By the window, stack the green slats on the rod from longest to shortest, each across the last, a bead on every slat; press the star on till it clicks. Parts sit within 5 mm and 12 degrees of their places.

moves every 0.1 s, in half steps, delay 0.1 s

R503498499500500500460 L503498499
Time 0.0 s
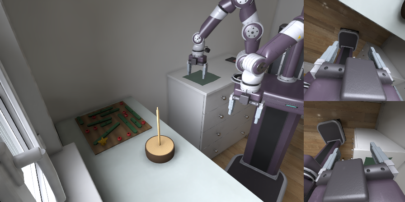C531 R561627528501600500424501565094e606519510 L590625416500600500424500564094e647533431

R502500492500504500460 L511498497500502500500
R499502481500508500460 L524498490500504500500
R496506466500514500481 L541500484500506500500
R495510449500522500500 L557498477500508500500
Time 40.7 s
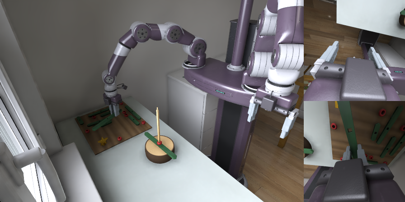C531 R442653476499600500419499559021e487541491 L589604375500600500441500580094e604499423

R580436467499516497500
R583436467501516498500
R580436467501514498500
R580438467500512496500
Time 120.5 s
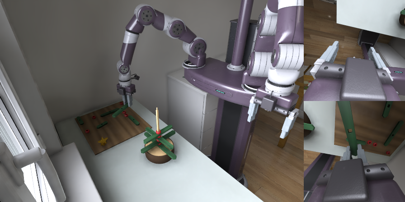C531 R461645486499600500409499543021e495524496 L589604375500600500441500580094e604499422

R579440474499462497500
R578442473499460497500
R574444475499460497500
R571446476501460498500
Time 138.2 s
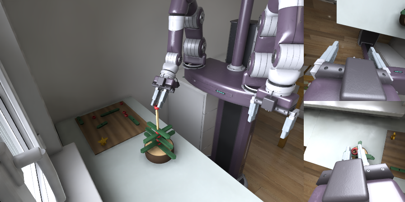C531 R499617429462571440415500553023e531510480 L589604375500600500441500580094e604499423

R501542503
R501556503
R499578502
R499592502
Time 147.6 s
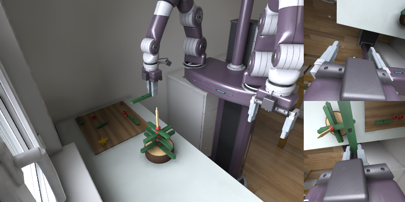C531 R498614454499600500437499578021e530505488 L589604375500600500441500580094e604498422

R524496474e511502488
R511500488498498499500e504502493
Re501500498
hold
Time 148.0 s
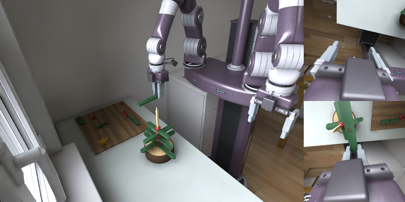C531 R502614449500600500435500576021e531505487 L589604375500600500441500580094e604498422

hold
hold
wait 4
R500500504
hold
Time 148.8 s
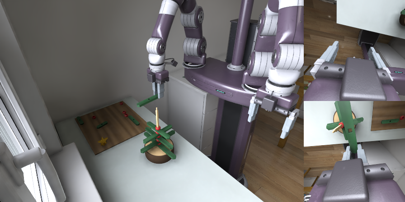C531 R502614449500600500435500576021e531505487 L589604375500600500441500580094e604498422

hold
hold
R509498492
R518498480
R526500471
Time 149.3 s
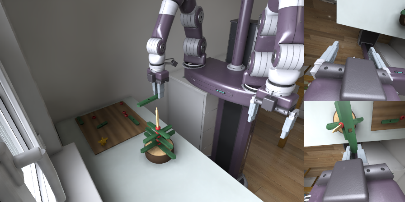C531 R504614447500600500435500576021e532505486 L589604375500600500441500580094e604498422

R530502467
R528504470
R522506478
R514508487
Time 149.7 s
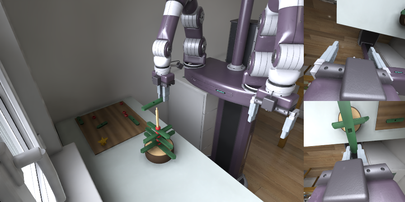C531 R509615441500600500435499576021e533506482 L589604375500600500441500580094e604498422

R507508495
R503512499
R501514503
R501508503
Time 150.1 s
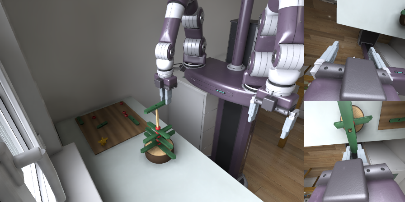C531 R510617440500600500435500576021e533508480 L589604375500600500441500580094e604498422

R501502503
hold
hold
R501504503
R499510502
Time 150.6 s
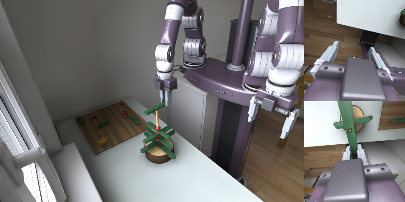C531 R510618440500600500435500576021e533508479 L589604375500600500441500580094e604498422

R499518502
R501526503
R501538503
R499550502
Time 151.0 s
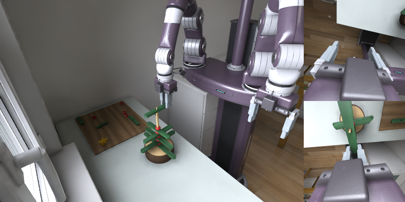C531 R510623440500600500435500576021e531511476 L589604375500600500441500580094e604498422

R499566502
R501576503
R501566503
R501548503
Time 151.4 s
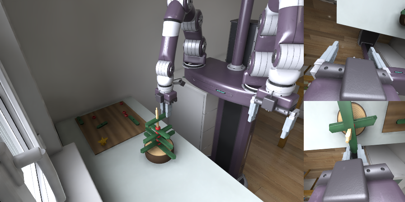C531 R510638440500600500435500576021e526520468 L589604375500600500441500580094e604498422

R501528503
R501512503499500502512
R501504503
hold
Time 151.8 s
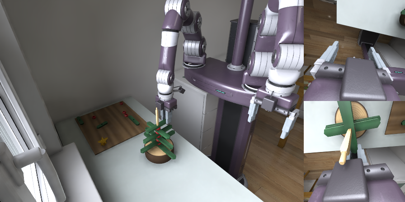C531 R510644440500600500435500576033e525523465 L589604375500600500441500580094e604498422

hold
hold
hold
R508488509
R515476518
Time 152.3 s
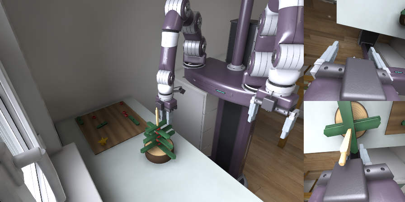C531 R510644440500600500435500576033e525522466 L589604375500600500441500580094e604498422

R517468530498504499500
R507466541495508502504
R468486549493516505500e481478530 Le500502500
R428510551489524507500
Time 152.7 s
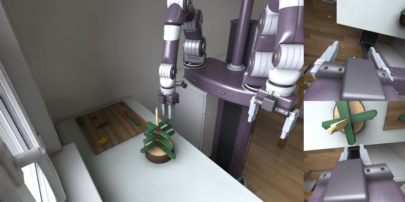C531 R510638448498600496440501580037e526516473 L589604375500600500441500580094e604499422

R408526549487528511500
R403530549489528512500
R402528548489526515500
R402528551489526515500
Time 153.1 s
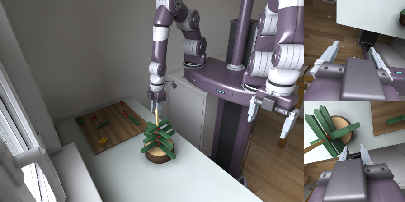C531 R493643456490599490455505589037e513520478 L589604375500600500441500580094e604499422

R402528552491524516500
R399528553491522516500
R399528553492520518500
R402528552494518519500
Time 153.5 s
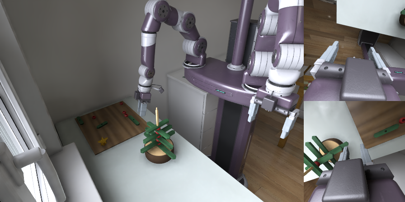C531 R472649466478596486470507595037e500528485 L589604375500600500441500580094e604499422

R402528552496516519500
R402526551496516519500
R402526551498516520500
R403528549498514520500
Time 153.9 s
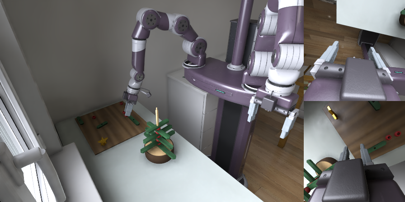C531 R451656477464592486481508598037e490537493 L589604375500600500441500580094e604499422

R405528550498512520500
R405526550500510521500
R404526552500510521500
R407526551501508519500
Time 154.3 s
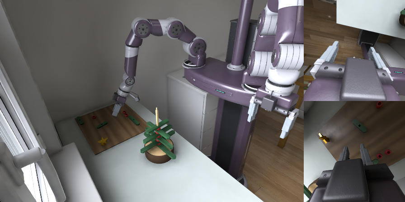C531 R428663489449586489489506599037e482549500 L589604375500600500441500580094e604499422

R405524550503508520500
R405526550503508520500
R405526550503506520500
R411526548504504518500
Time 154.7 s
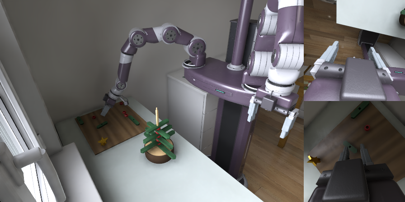C531 R407669499438578493493504600037e477563507 L589604375500600500441500580094e604499422

R420524544504504518500
R435522537505504516500
R455514527503504511500
R475508516502502508500
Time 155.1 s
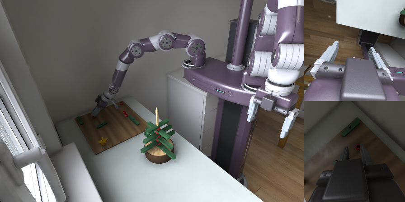C531 R393674507431572496495501600037e475577511 L589604375500600500441500580094e604499422

R489502507
hold
hold
hold
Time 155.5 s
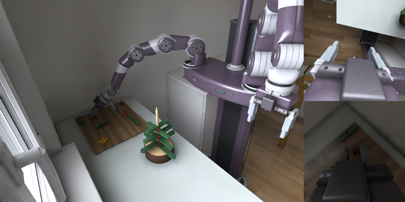C531 R391675508429571497496500600037e475579512 L589604375500600500441500580094e604499422

hold
R502498501
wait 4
R503498499
hold
R503496499
R503496499
hold
hold
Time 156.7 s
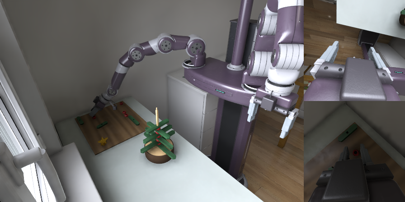C531 R391675508429571497496500600037e475579512 L589604375500600500441500580094e604499422

R503506499
R503516499
R503524499
R503524499
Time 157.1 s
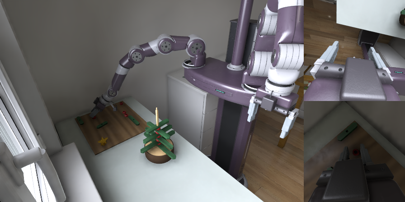C531 R391678508429571497496500600037e475582511 L589604375500600500441500580094e604499422

R503520499
R502512501
R502504501
hold
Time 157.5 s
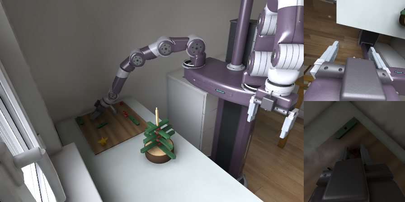C531 R391682508429571497496500600037e475586511 L589604375500600500441500580094e604499422

hold
R503498499500500500477
hold
hold
hold
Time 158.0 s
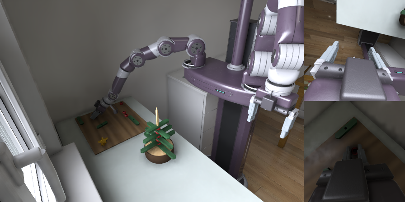C531 R391682508429571497496500600022e475586511 L589604375500600500441500580094e604499422

hold
hold
R503484499
R506468497500498500500
R522456485500496500500
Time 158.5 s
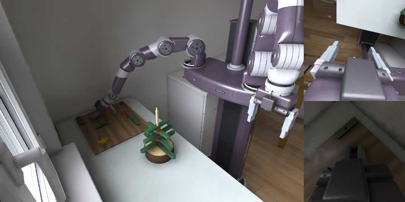C531 R391680507429571497495500600022e475583511 L589604375500600500441500580094e604499422

R541450473500494500500
R559446460500492500500
R570444450498490499500
R575444444499488497500
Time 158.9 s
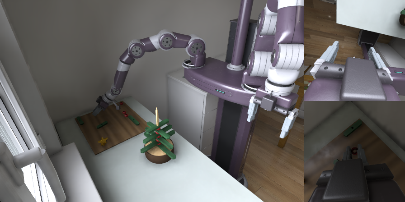C531 R401669501429570493490500600022e477566507 L589604375500600500441500580094e604499422

R578446443501486498500
R578448443500486500500
R578448443500486500500
R578446443498484499500
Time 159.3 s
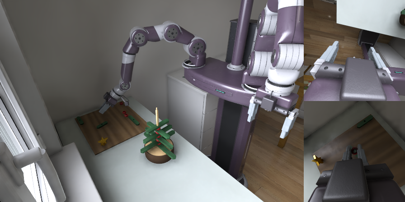C531 R419656487430570486480500598022e483550500 L589604375500600500441500580094e604499422

R578448443498482499500
R578448443500482500500
R579446441500482500500
R579448441499480497500e542442471 Le500502500
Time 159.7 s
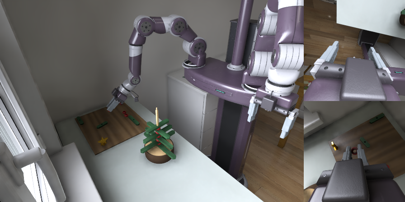C531 R436645475433570477468500595022e492537494 L589604375500600500441500580094e604499422

R579448441499480497500
R579446441500478500500
R581446442500478500500
R581446442498476499500
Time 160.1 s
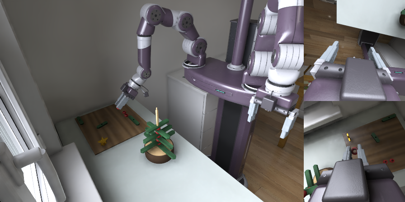C531 R451635464436571469456499590022e504525489 L589604375500600500441500580094e604499423

R580448444498476499500
R581448442500474500500
R581448442500474500500
R582448441498472499500
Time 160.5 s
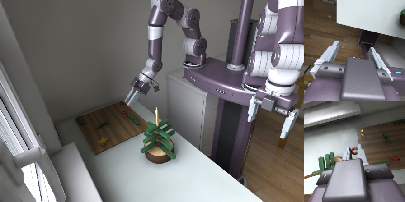C531 R468624452443571458441499581022e517515487 L589604375500600500441500580094e604499422

R584450442498470499500
R586456441499470497500
R586460441499470497500
R579470446500472500500
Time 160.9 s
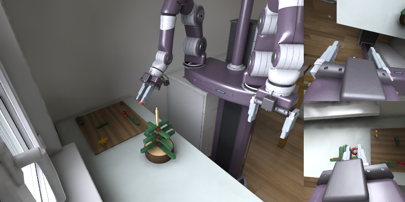C531 R485614439452571448426500567022e531507488 L589604375500600500441500580094e604499422

R568482453500476500500
R549492466498482499500
R531496478498488499500
R515500490
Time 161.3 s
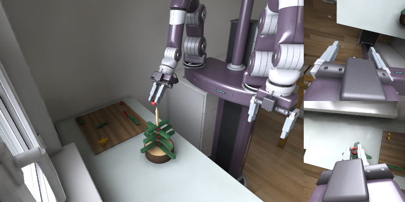C531 R498611430461571441417499555022e535506487 L589604375500600500441500580094e604499422

hold
hold
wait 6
R498498503
hold
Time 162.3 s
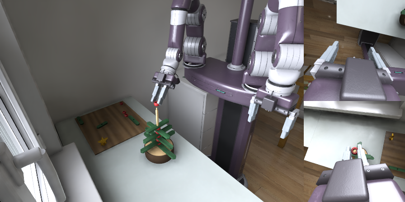C531 R499611429462571440416500554022e535506487 L589604375500600500441500580094e604499422

hold
hold
R502506505500498500500
R502512508
R502514505
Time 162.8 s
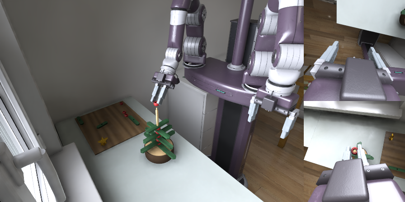C531 R499612430462571440415500553022e535507486 L589604375500600500441500580094e604499422

R501518503
R501520503
R501520503
R501524503
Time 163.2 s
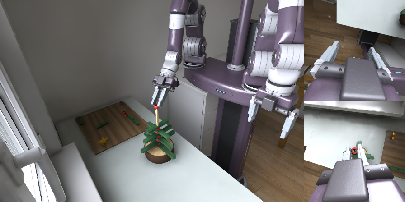C531 R499616430462571440415500553022e532510483 L589604375500600500441500580094e604499422

R501530503
R501542503
R499560502
R497566501
